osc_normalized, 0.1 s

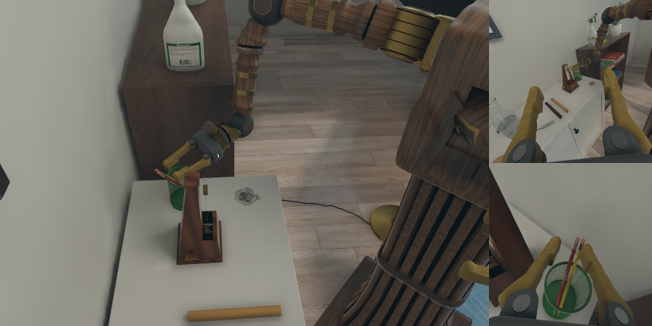R 460 -591 143, 95 -20 -22, -20 -98 1, 34. L 416 41 371, 4 -100 -5, -100 -4 4, 100. Camera 897 -5 837, -56 -46 -68, -65 76 2

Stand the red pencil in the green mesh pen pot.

[-0.003, 0.000, 0.002, -0.002, -0.004, 0.000, 0.25, 0.000, 0.000, 0.000, 0.000, 0.000, 0.000, -1.00]
